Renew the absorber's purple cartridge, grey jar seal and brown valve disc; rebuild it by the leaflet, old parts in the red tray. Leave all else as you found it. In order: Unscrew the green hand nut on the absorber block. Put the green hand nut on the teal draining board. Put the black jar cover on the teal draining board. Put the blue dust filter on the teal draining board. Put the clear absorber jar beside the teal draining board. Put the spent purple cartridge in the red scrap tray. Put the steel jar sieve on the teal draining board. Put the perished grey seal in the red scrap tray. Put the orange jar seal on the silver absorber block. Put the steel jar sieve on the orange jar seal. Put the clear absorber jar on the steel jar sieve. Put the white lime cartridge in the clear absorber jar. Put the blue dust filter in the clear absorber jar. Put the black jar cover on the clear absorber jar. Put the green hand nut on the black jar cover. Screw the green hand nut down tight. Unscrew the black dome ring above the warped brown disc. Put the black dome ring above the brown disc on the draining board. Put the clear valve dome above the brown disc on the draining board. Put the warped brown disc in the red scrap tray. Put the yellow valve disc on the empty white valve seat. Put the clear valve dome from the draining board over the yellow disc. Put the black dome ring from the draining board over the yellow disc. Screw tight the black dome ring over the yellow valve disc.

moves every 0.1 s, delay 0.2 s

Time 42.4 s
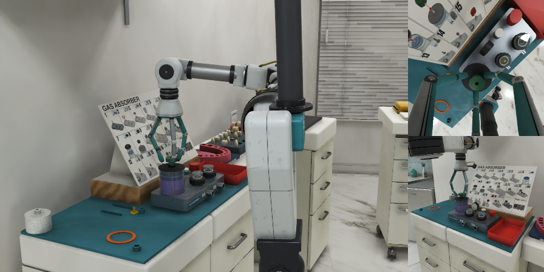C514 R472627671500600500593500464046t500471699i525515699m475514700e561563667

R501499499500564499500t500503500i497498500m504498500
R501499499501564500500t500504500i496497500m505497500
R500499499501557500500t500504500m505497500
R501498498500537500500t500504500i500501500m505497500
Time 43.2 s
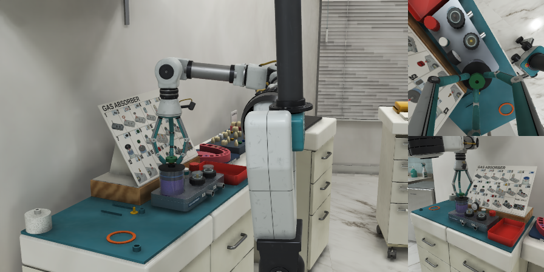C514 R472627671500600500497500400036t500476700i525513700m481511700e561562667

R501499498500493500500t500513495i479489494m518489493
R501499499500474500500i480490494
R501498499500454500500i481490494
R500498499500442500500i483488494m519492493
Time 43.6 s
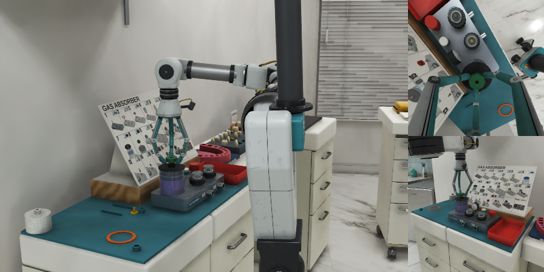C514 R473627671500600500502500400033t500478699i522512699m482510699e561562667

R500498499500438500500t500510497i485487495m519493494
R501498499500437500500t500507498i490489496m515496496
R501498499500436500500t500508498i488488496m516496495
R501498500500436501500t500509497i487487495m519494494
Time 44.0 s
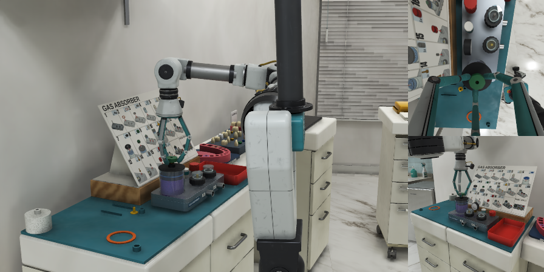C514 R472627671500600500566500425033t500478699i521514699m481509699e561562667

R501498500500436501500t500511497i485486494m521493493e502501500
R501498500500437501500i485485494
R500498501501437500500m521494493
R500498501501437500500
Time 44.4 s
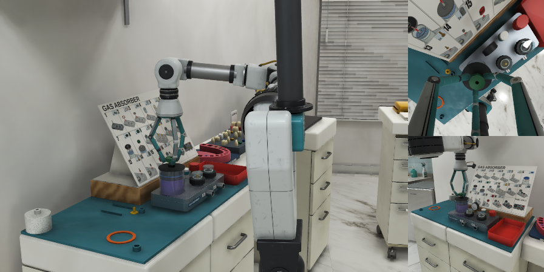C514 R473627671500600499600500495033t500478699i521513699m481510700e561562667

R500498501500436501500
R500498502500436501500
R499498502500437501500
R499498501500437501500
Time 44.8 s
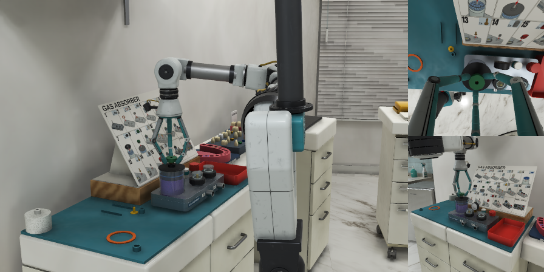C514 R473627671501600500574500568033t500478699i521513699m481510700e561563667

R498498501500437501500t500513496i487488495m522495493
R498498501500436501500
R498498500500436501500
R498498500500437501500
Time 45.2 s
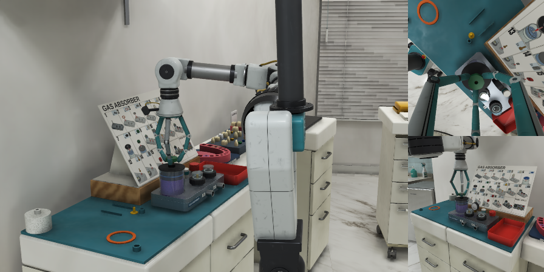C514 R473627671501600500504500600033t500477699i521511699m481510700e561562667

R498498499500437501500i485491495m520493493
R498498499500437501500
R498498499500443501500i483494495m518492494
R498498498500462501500
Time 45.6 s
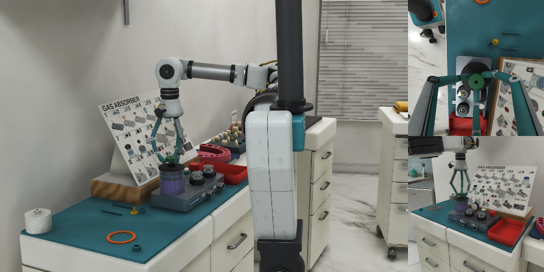C514 R473627671500600500432500573033t500477699i523508699m483511699e561562667

R498498498
hold
Ri483494495m518491494
hold
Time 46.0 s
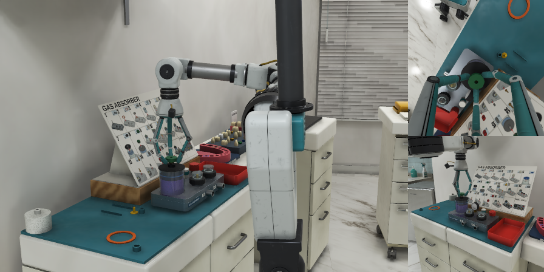C514 R473627671500600500407500538033t500477699i523509699m482511699e562562667

R498495498
R498486498
R499480496500503500500
R504482491500510500500t500512497i483494495m517491494e503501500
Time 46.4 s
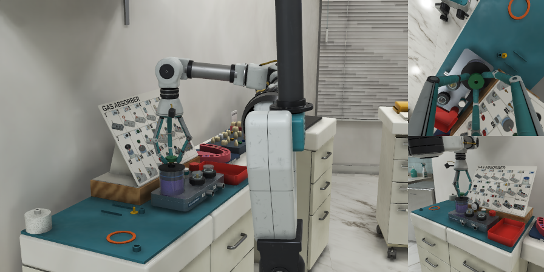C514 R473626671500600500407500537033t500477699i522509699m482510699e561562667

R508489485500517500500t500508499i486496497m512492496
R509495478501522500500m512491496
R507500473500523500500t500508498
R502503470500524500500
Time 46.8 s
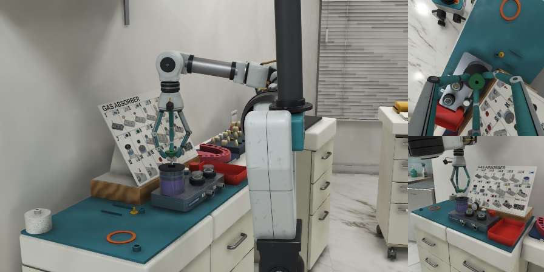C514 R474621668500600500413500550033t500478699i522511699m482511699e562562667

R498506468500524500500
R494511468500523500500
R490515470499523500500i487494496m515492495
R487519473499523500500t500509498i486494496
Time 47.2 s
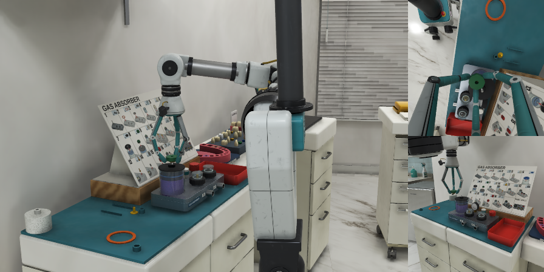C514 R475623658500600501432499573033t500478699i522512699m481511700e563561667

R486522477499523500500
R485525482500523500500t500510497m516491494
R485527486500523500500i485493495
R486530491500523500500
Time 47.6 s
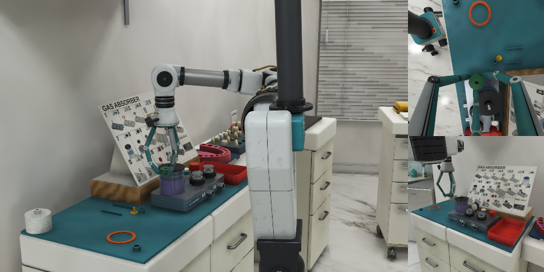C514 R470631649500600500455500589033t500478699i522512699m481511700e557566668

R487531496500523500500i484493495m517490494
R489531500500523501500
R491530503501523501500
R493528503500523500500
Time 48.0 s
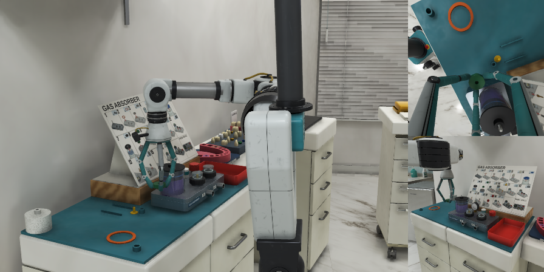C514 R465642646500600499483501599033t500478699i522512699m481511700e551572668

R493525504500523500500
R493521504500523500500
R492518504501523501500
R493515503501523500500
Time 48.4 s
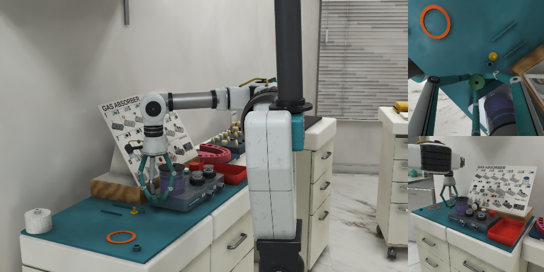C514 R462652648501600499512501599033t500478699i522512699m481511700e548575668

R493513502500523500500
R494511501500523500500
R495510501501520501500
R498509500501513501500
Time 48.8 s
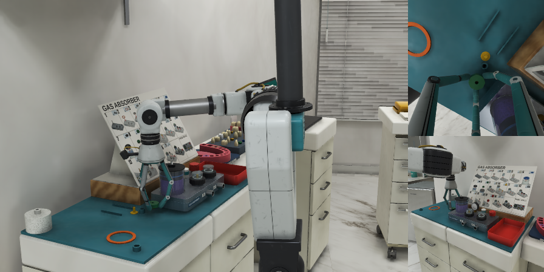C514 R459658649501600499540501592033t500478699i522512699m481511700e546579668

R500508499
R501506498
R500504499
hold
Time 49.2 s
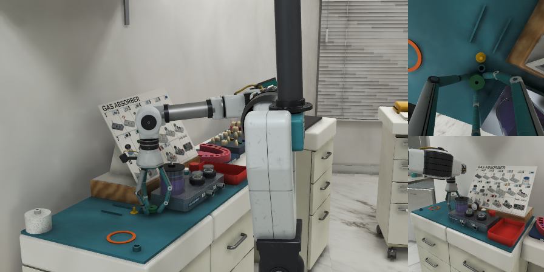C514 R458662650500600500553500584033t500478699i522512699m481511700e545580668

R500500499
Rt499511497i483493495m518490494
hold
Ri482492495
R501500499500500500500t500508498i488495497m512493496
Rt500502499i497499499m503498499
Rt500499500i501500500m499500500
Rt500499500i501501500m499501500
Rt500498500i502501500m498501500
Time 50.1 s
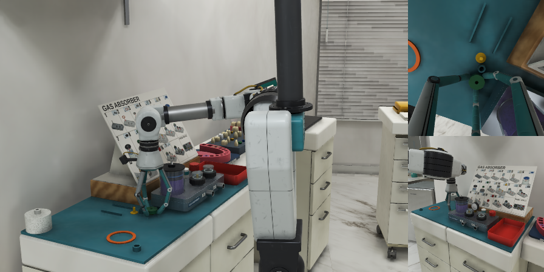C514 R458663650500600500554500584034t500477699i522512699m481511699e544581668

Rt500498500i502502500m498502500
Rt500496500i504503500m496503500
Rt500498500m496503501
Ri504503501m496503501
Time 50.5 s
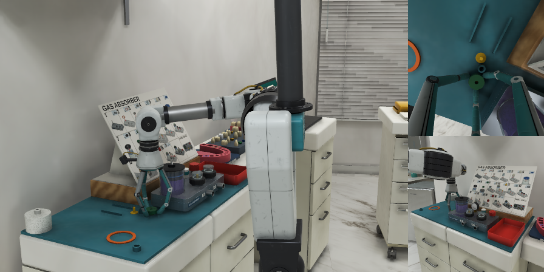C514 R458663650500600500554500584037t500475699i523513699m479511699e544581668

Ri504502501m496502501
hold
R500499499m496502501
hold
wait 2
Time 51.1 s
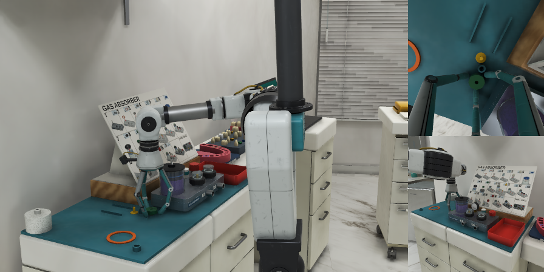C514 R458663650500600500553500584044t500472699i527515699m476514699e544581668

R501489498
R501477499
R501460500i499500500
R503450501500501500500t500501501i497499500m503498500
R504441503t500502501i495498500m504498500
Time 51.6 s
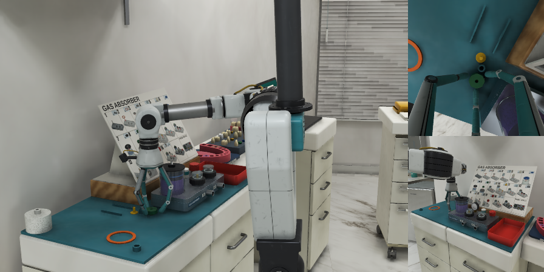C514 R457660650500600500553500585047t500472699i528516700m474515700e545580668

R507437506500502499500i495497500
R510437511t500502499i497498499m504498499
R514440516t500501500i498499500m501500500
R520451524500501500500
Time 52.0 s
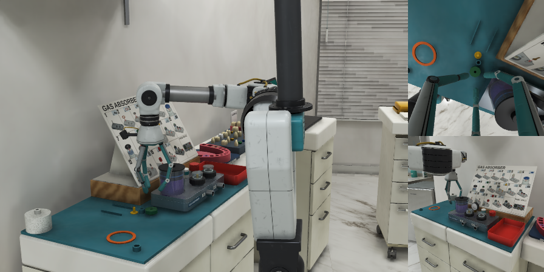C514 R459641651500600500555500584040t500474700i524514700m477513700e546576668

R525464530
R527483533500502500500
R525497531
R520507525500502499500
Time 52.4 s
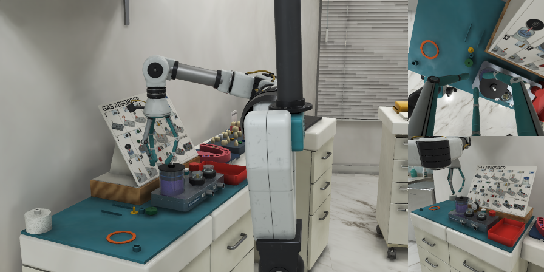C514 R465623660500600500556501583038t500475700i522513700m478513700e552569668

R515508518
R509505510501501500500
hold
hold
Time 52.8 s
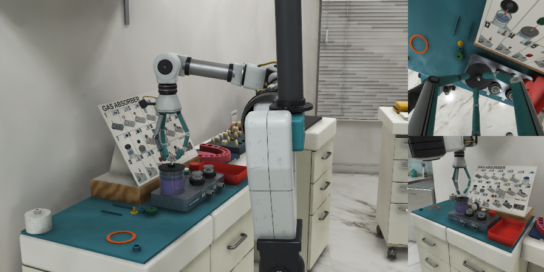C514 R472623670500600499557501582038t500475700i522513700m478513700e560563667

hold
hold
hold
hold
R500504498
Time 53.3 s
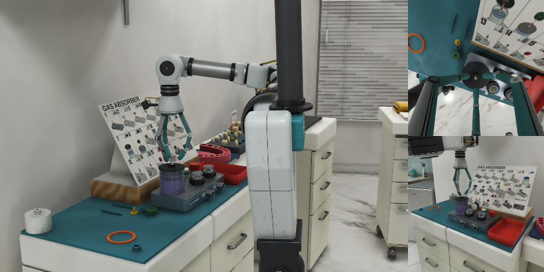C514 R473624671500600500558500582038t500475700i522513700m478513700e562562667

R500509498
R501512498
R501511498
R501507498
hold
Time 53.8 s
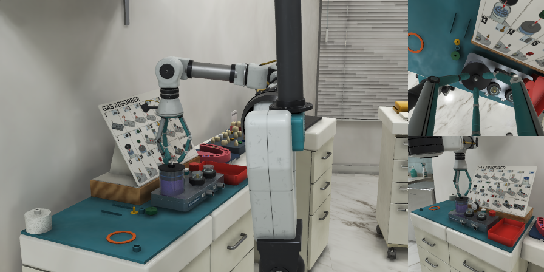C514 R473627671500600500558500582038t500475700i522513700m478513700e562562667

hold
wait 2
R501501499
R501503499
R501505499
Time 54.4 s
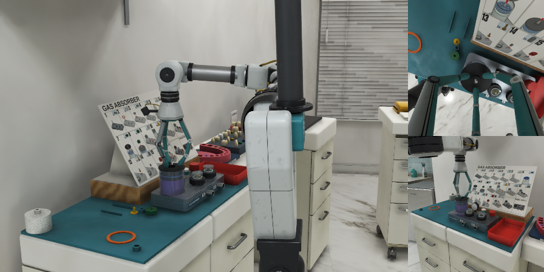C514 R473629671500600500558500582038t500475700i522513700m478513700e562562667

R501505499
R501498499
Rt500499500
R500498499m499500500
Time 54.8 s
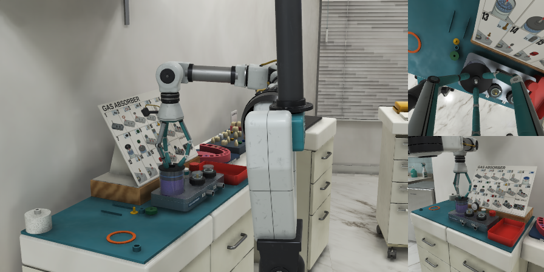C514 R473630671500600500558500582038t500475700i522513699m478513699e562561667

hold
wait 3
Rt500503500i498498500m503499500
Rt500505500i496497500m504497500
Rt500505500i496497500m504497500
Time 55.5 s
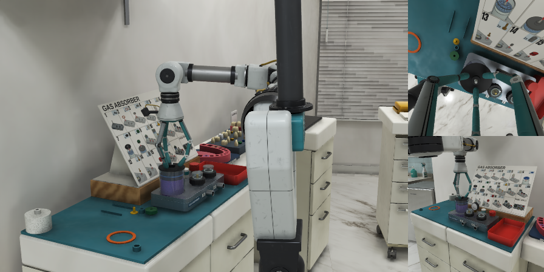C514 R473630671500600500558500582038t500474700i522513700m478513700e562561667

Rt500505500i495498500m504497500
Rt500505500i495498500m505498500
Rt500505500i495498500m505498500
Rt500505500i496497500m504498500
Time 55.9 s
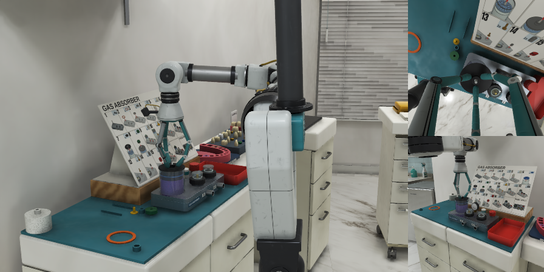C514 R473630671500600500558500582025t500481700i517509700m483509700e562561667

Rt500501500i499499500m501499500
Rt500507498i491495497m508495497
Rt500513495i484490493m516491493
Rt500517493i478487490m522488490
Ri479488491m521488491
Ri479489491
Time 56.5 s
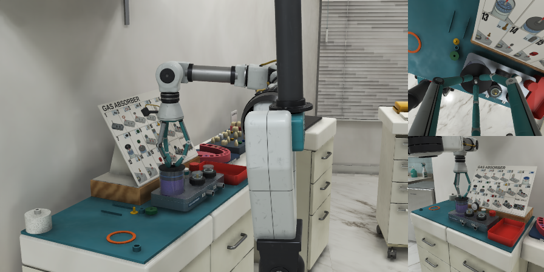C514 R473630671500600500558500582018t500485699i513508700m486508699e562561667

Rt500515495m520487491
Rt500510497i485493494m514490494
hold
hold
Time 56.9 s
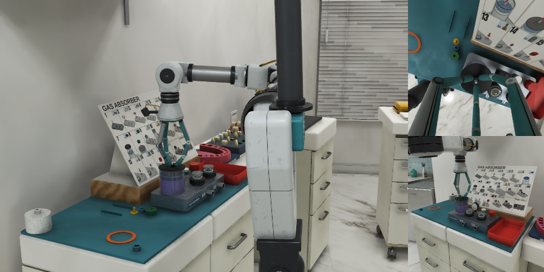C514 R473630671500600500558500582017t500486699i513507699m487508699e562561667

Ri485493495m515491494
hold
hold
hold
R501489499
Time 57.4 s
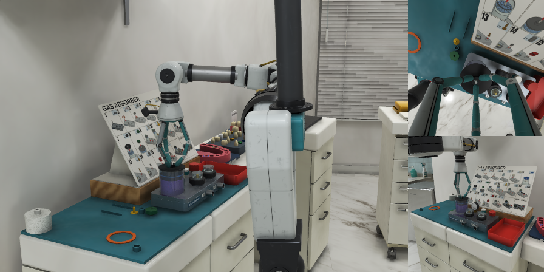C514 R473630671500600500558500582018t500485699i513508699m487508699e562561667

R501479499
R501470499
R500468497
R498471490500503500500
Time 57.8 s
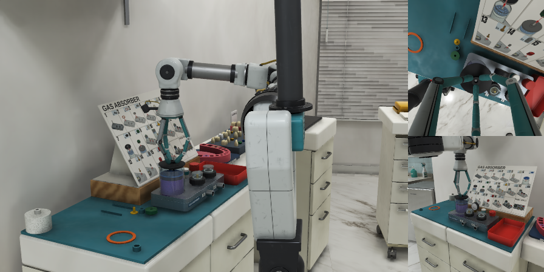C514 R473626671500600500558500582018t500485699i513508699m486508699e562561667

R496479480500506500500t500512496i483492493m517490493
R494493465500508499500t500510497i485493494m515491494
R491507454500509500500
R489521448500509500500
